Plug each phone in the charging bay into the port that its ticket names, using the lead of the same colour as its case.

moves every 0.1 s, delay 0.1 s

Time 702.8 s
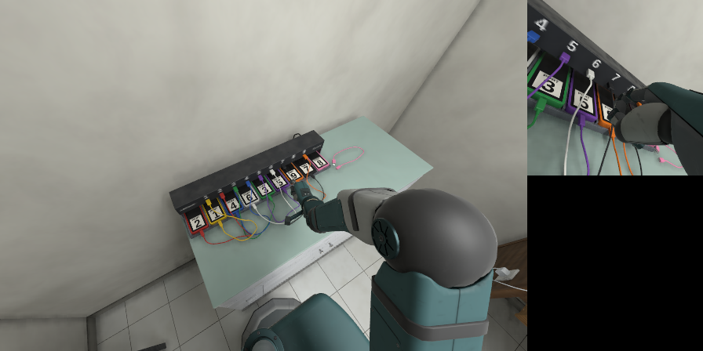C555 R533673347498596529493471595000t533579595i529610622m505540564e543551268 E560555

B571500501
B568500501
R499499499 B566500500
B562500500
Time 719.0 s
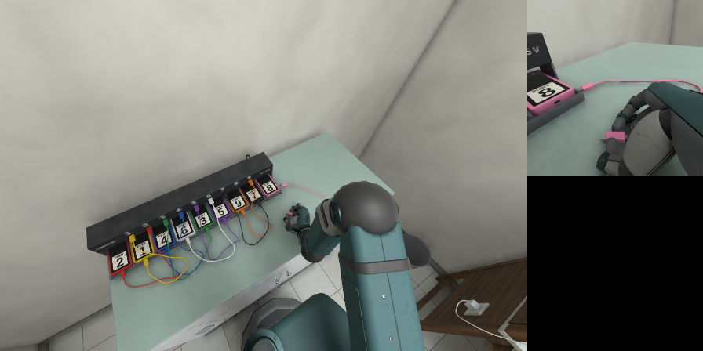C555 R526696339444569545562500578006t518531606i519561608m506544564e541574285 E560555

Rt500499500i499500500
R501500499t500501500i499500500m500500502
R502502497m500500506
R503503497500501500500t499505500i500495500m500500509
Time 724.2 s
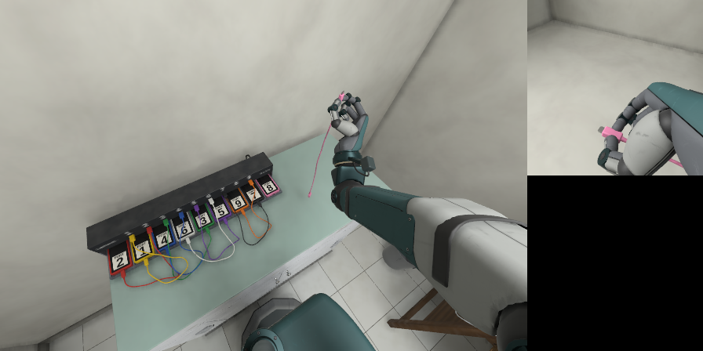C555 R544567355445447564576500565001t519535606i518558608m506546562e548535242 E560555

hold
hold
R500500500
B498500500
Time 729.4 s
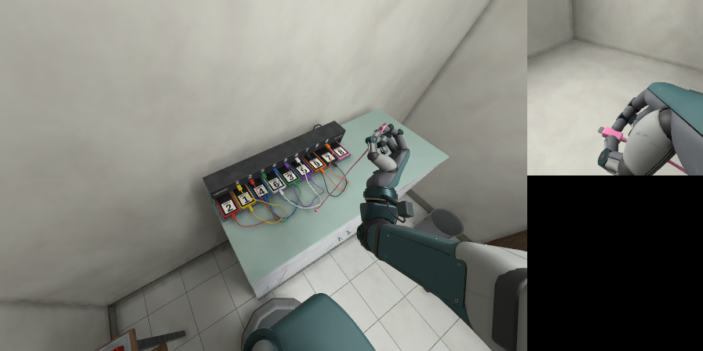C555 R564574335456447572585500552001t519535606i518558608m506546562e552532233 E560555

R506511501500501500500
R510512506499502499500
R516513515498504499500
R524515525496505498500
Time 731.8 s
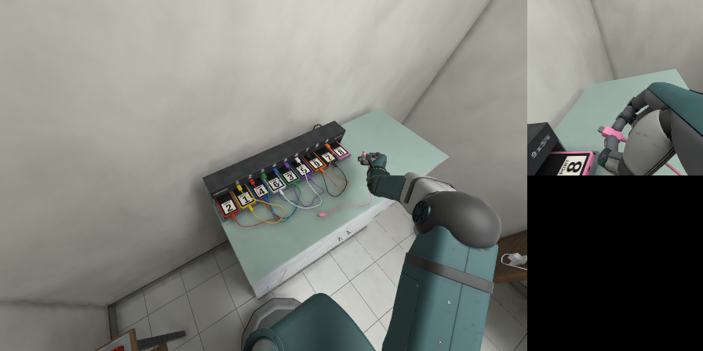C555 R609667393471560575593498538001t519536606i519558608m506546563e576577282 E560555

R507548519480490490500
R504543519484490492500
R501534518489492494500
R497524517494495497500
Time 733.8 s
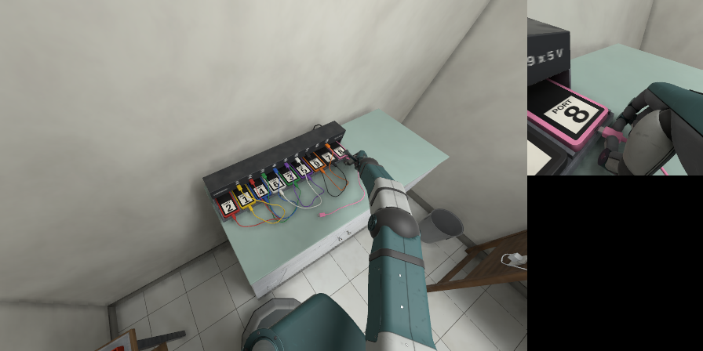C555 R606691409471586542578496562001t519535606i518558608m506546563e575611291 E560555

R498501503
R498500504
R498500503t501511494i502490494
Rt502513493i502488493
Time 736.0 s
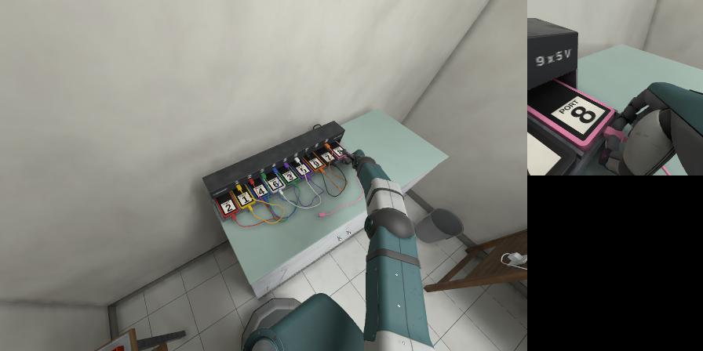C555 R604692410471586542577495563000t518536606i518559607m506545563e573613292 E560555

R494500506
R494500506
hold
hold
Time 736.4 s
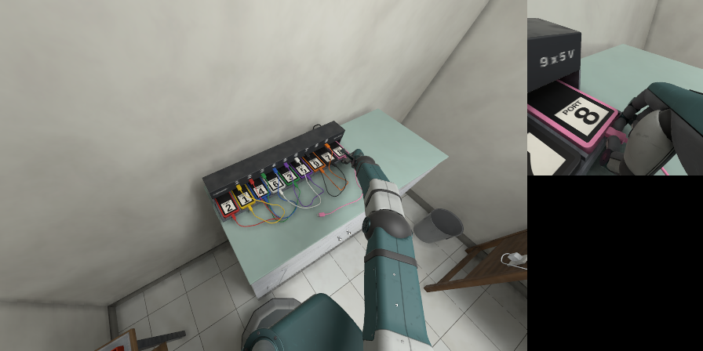C555 R603692411471586542577496563000t517536606i518559607m506545562e573615292 E560555

R497499502
R498499500t502514492i503486492
Rt501505498i501495498
Rt500499500i500501500
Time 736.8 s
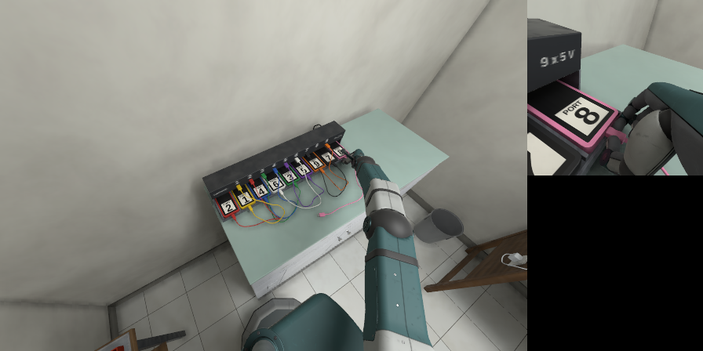C555 R604692411471586542577495563000t517536606i518559608m506545562e574614291 E560555

Rt500496502i500503500
Rt500494502i500504500
Rt500493500i499505499m500499505
R501500500500500500500i499506500m500499506
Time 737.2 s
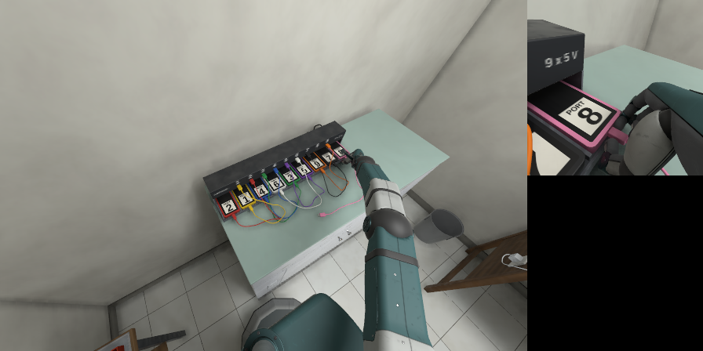C555 R603692411471586542577495564008t517531607i518563607m506544564e574614292 E560555

Ri499505500m500501507
R501500499t500497500i499506500m500500506
R503495495m500500505
R505489491500501500500i500502500
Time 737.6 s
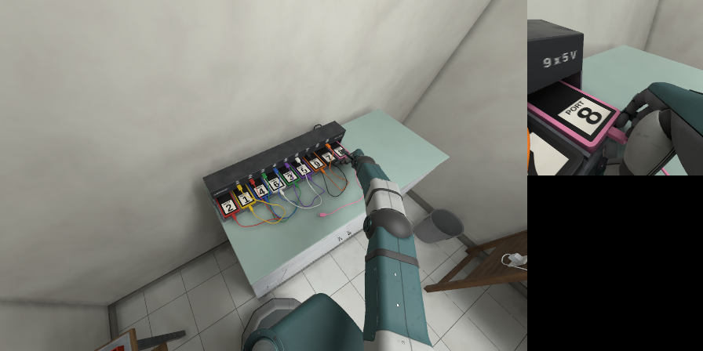C555 R604691410471586542577495563015t517527606i517570607m506544572e574612291 E560555

R507483488i500498500m500500502
R506480486500501500500
R505477486500501500500
R504476485499501500500
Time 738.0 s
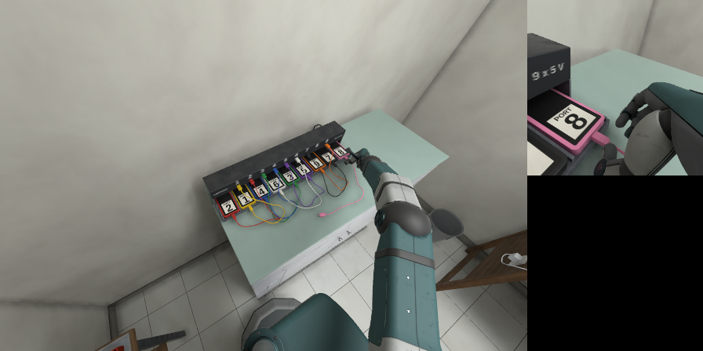C555 R607683405472586543578494562015t517526606i517569607m506544574e575598289 E560555

R502476484499501500500
R500477482
R502480474498499497500
R508484465496497494500
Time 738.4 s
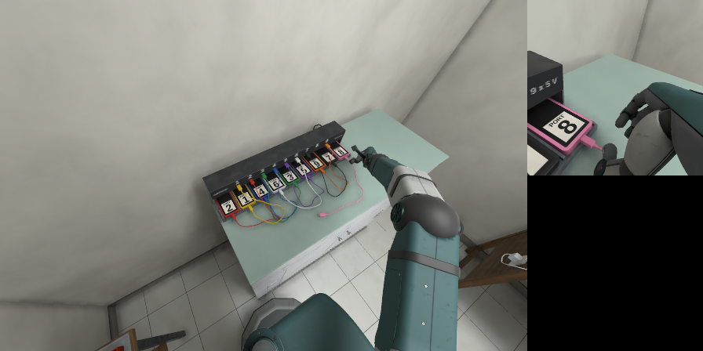C555 R608674396474587542578494562015t517526606i517569607m506544574e575583285 E560555

R516493455494494490500
R523502448492492487500
R526506445491492486500
R527507445490492486500
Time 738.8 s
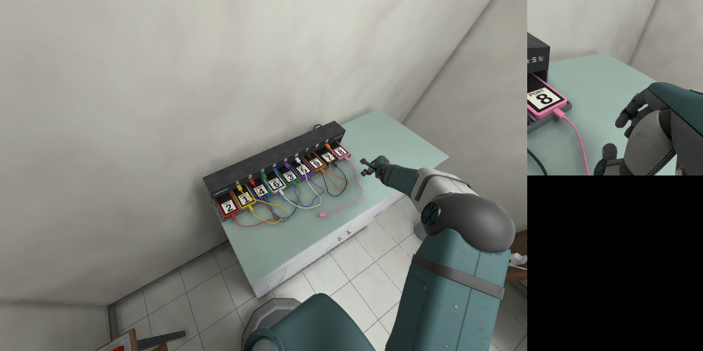C555 R616673375486594532571487570015t517526606i517569607m506544574e578570276 E560555

R527507445490492487500
R527507444490492487500
R528507444489493487500
R528507444489493488500
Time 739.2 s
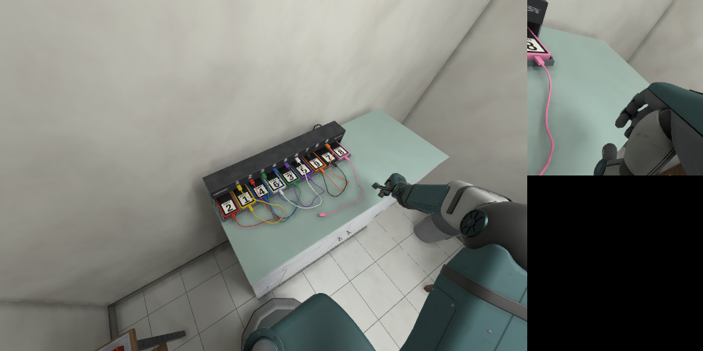C555 R628676351502598517560485579015t517526606i517569607m506544574e583562268 E560555

R528506445489493488500
R528506445488493489500
R528507444488493489500
R528507443488494490500
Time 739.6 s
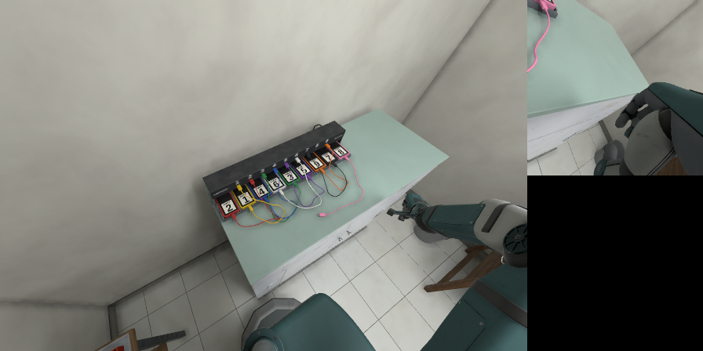C555 R640679328518598502549489587015t517526606i517569607m506544574e588557260 E560555

R529507443488494490500
R528506446488494491500
R523505455490496493500
R517504466493497495500
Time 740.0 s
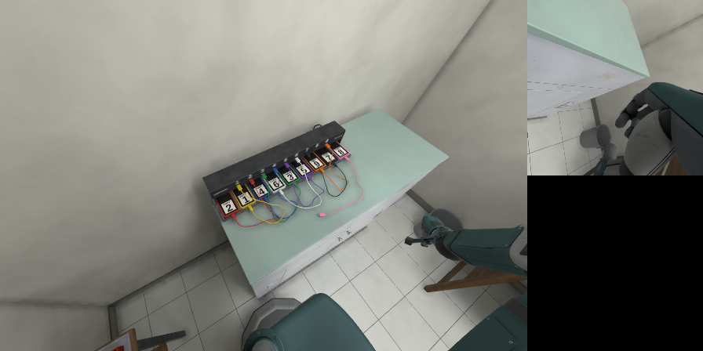C555 R650681306531595489541498591015t517526606i517569607m506544574e593555253 E560555

R510502481496498497500
hold
R502500498
hold
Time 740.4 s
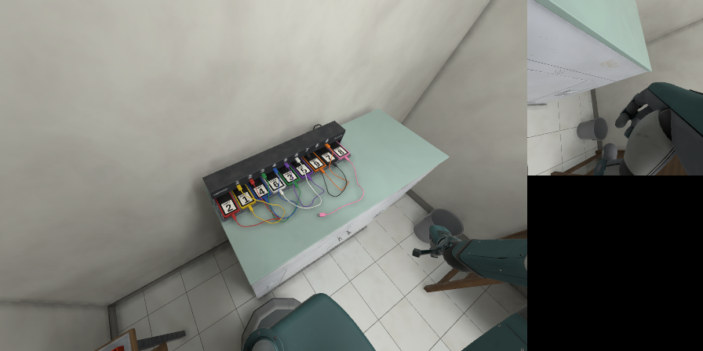C555 R653682301533593486539500592015t517526606i517569607m506544574e594555251 E560555

hold
hold
B496500500
B485500500
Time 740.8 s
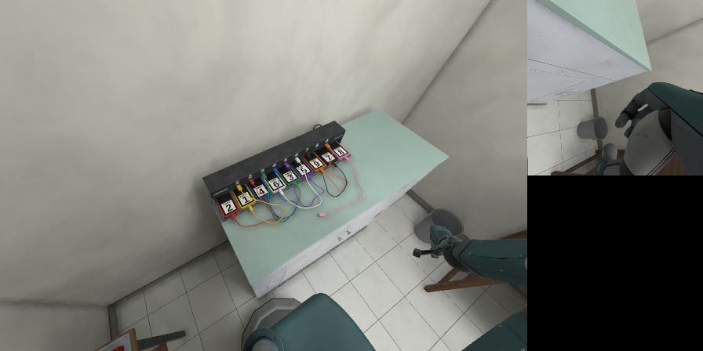C555 R653682300533593486539500592015t517526606i517569607m506544574e594555251 E560555

R499499499500500500500 B469500500
R497498498 B455500500
B446500499
B444500499
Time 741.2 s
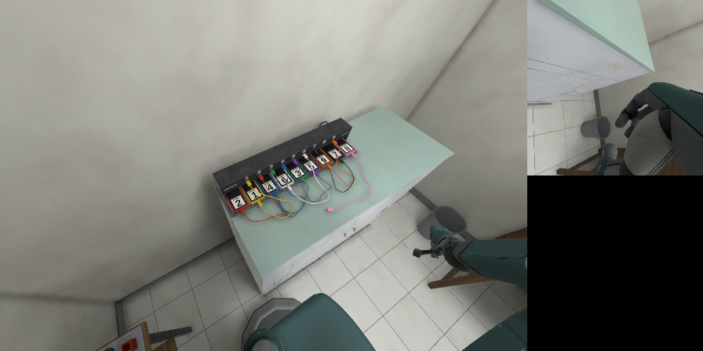C555 R653681301533593486539500592015t517526606i517569607m506544574e594555251 E560555

B448500499
B457500500
B470500500
B486500501
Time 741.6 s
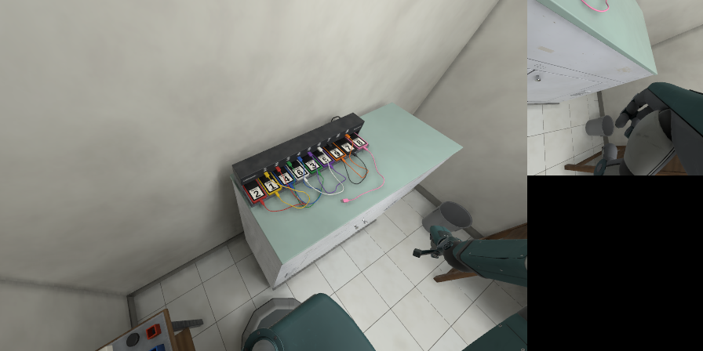C555 R653681301534593486539500592015t517526606i517569607m506544574e595555252 E560555

B498500507
B504500519
B507500534
R498499500 B509500548
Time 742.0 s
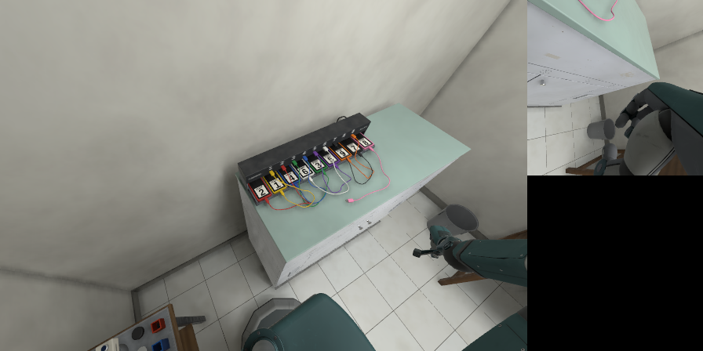C555 R653682301533593486539500592015t517526606i517569607m506544574e594555251 E560555

B510501560
R500500501 B511501568
B513501573
R499500500 B513501574
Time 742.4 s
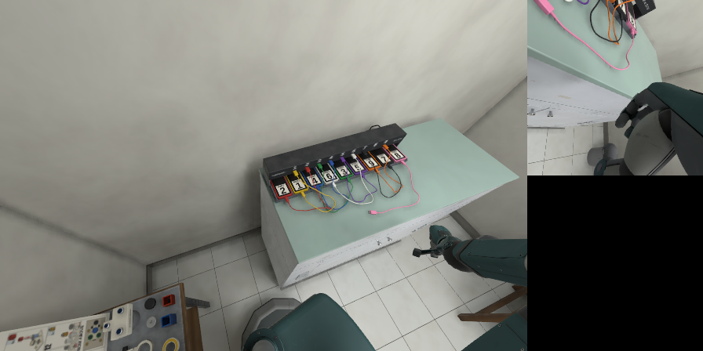C555 R653682301533593486539500592015t517526606i517569607m506544574e594555251 E560555

B513501573
B511501567
B510501560
B508501549
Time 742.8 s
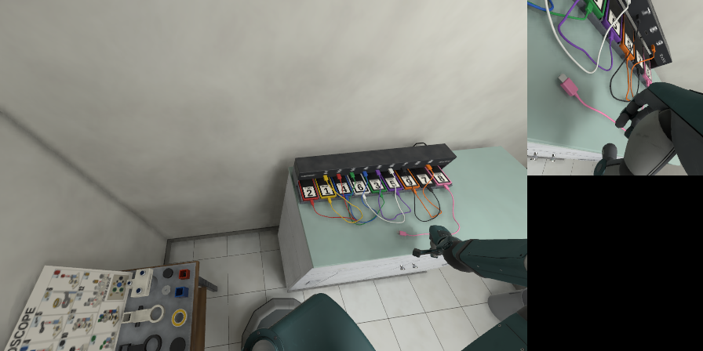C555 R653682301533593486539500592015t517526606i517569607m506544574e594555251 E560555

B507500535
B504500520
R501500499
hold
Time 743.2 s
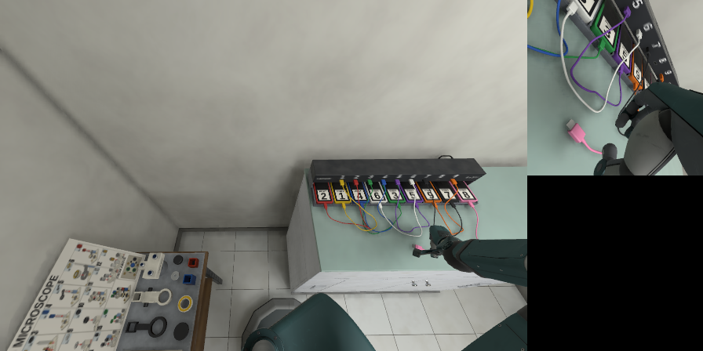C555 R653682300533593486539500592015t517526606i517569607m506544574e594555251 E560555

R500499499
hold
hold
hold
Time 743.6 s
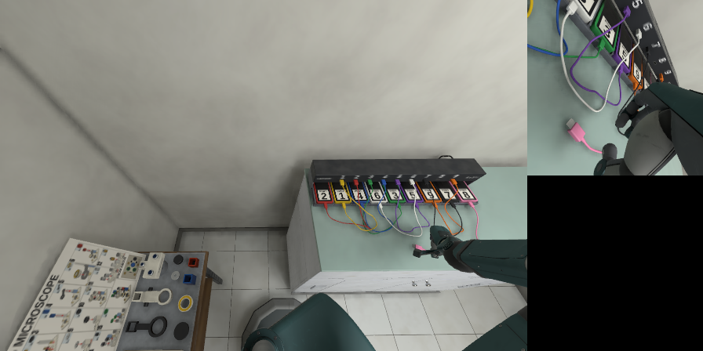C555 R653682300533593486539500592015t517526606i517569607m506544574e594555251 E560555

R498514502
R496528503
R497529503500499500500
R499522502
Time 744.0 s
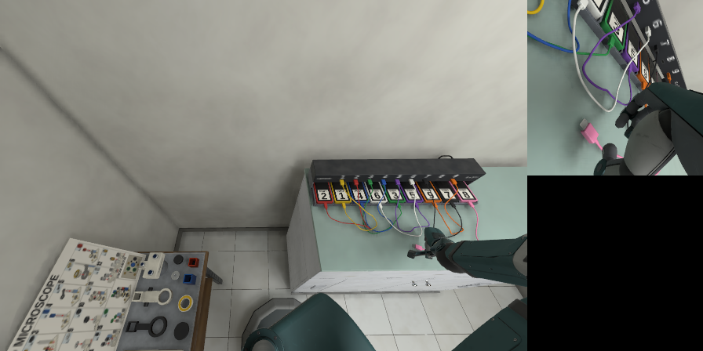C555 R652690301533593486539500592015t517526606i517569607m506544574e597561254 E560555

R499517501
R499514500t501504500i501496500
R500509500
R500503500i500496500
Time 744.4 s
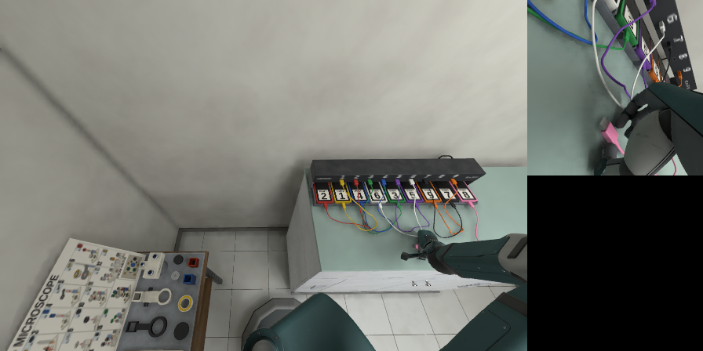C555 R652696302534593486539500592011t517529606i518566607m506544574e600565257 E560555

Rt500502500i500496501
hold
Ri500501500
Rt500501499i500498499m500500499
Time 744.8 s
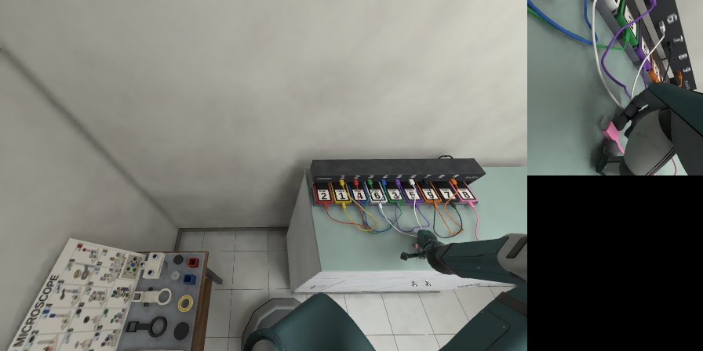C555 R652696302534593486539500592008t517531606i518563607m506544574e600565257 E560555

Rt501505498i501494498m500500497
R500502499500502502500t501507498i501492498
R500501499504510508500t501506498m500500497
R501501498507518514500t501506498i501494499m500500497
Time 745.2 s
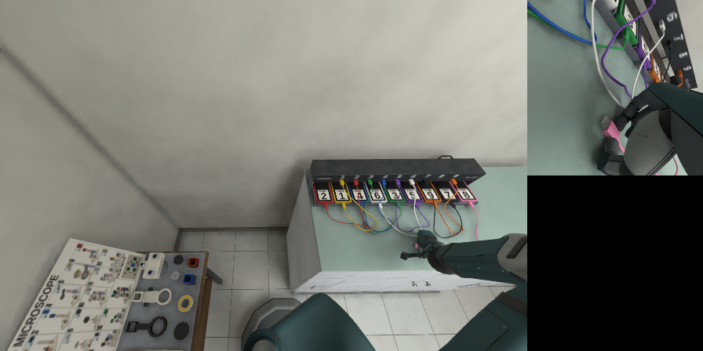C555 R652696302528595487544499590004t517533605i518560606m506544571e600565257 E560555

R502502498510524516500t501505498i501495499m500500497
R501502498512526516500t501503499i501496499m500500497
R501502498513527515500t500502499i500498499m500500497
R501502498515528514500t500501500i500498500m500500497
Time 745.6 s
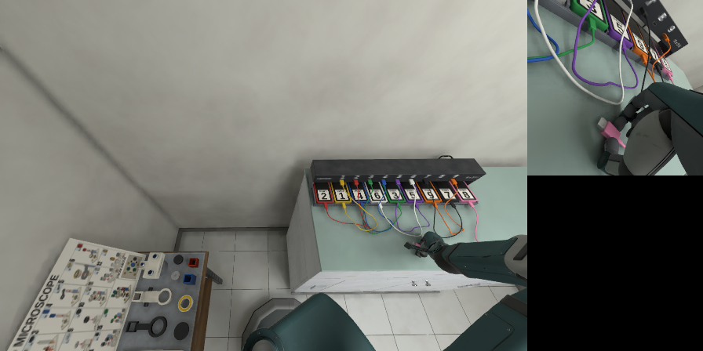C555 R651696302503600498573499568004t518533606i519560607m507544567e601565255 E560555

R501502498516528512500t500499500i500499500
R500502497517527510500i500499500m500500501
R500502497518525509500m500500503
R499502498519524507500t500499501m500500504
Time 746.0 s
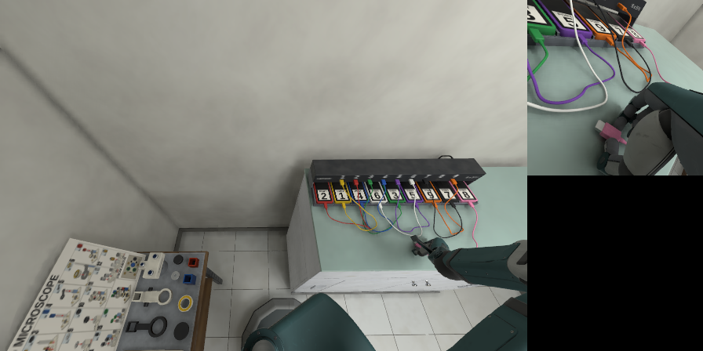C555 R651696302492597524594499535005t518532605i518561607m507544567e602566255 E560555

R499502498519521505500i500500501m500500503
R499502498520519504500t500499501m500500503
R499503499520517503500
R500503499520515502500t500499501m500500502
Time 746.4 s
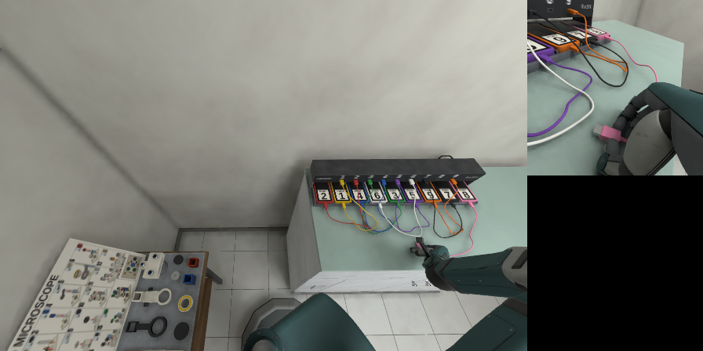C555 R651696303497585552600499507006t518532606i518561608m507544571e604569255 E560555

R499503499520514501500
R499503499519511500500m500500501
R499503499512507500500m500500501
hold
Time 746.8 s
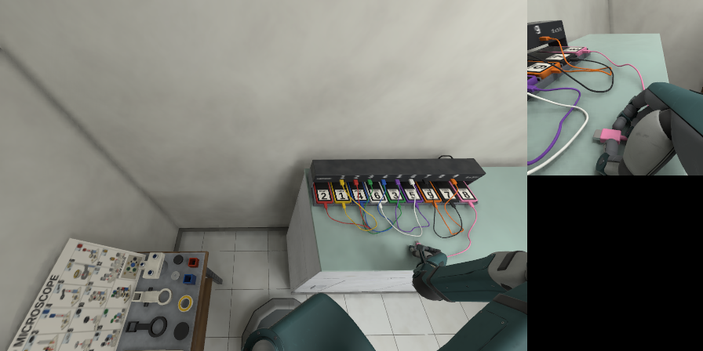C555 R651696303506570571600500491006t518531606i518561608m507544572e607574257 E560555

R500502500
R500502500500500500500
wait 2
Rm500500501
R500503500t500502499i500498499
Rt500509496i501492496m500500499
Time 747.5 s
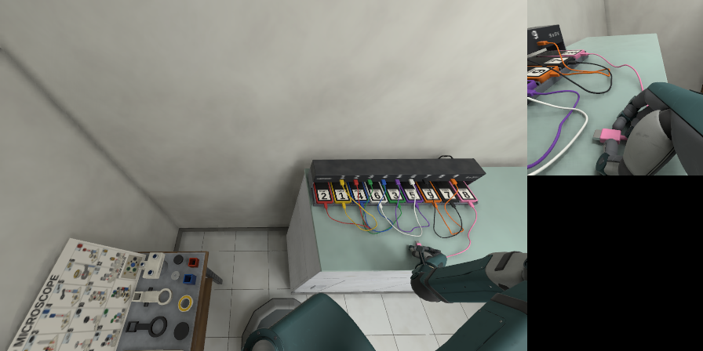C555 R651696303507570572600500491006t518531606i518561608m507543572e607575257 E560555

Rt501516493i502486492m500500497
Rt502520489i504482489m500500497
R499502500t502521489i504482489m500500497
R499498500t502521488i504481489m500500497
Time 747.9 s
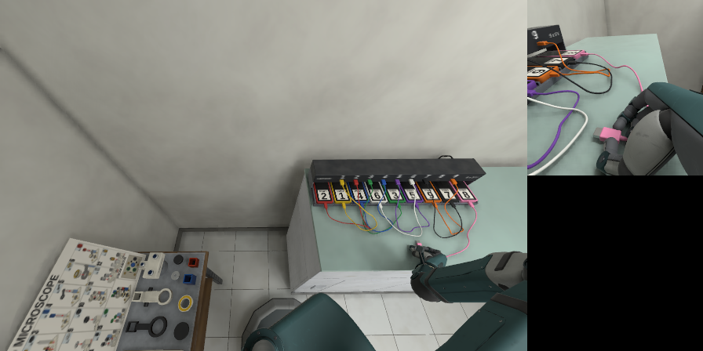C555 R651696303507570572600499491004t519533606i518560607m507543569e607575257 E560555

R499492500m500500497
R500484500t501519488i504482489m500500497
R500480500t501515491i503486491m500500497
R500479500t500511494i502490494m500500497
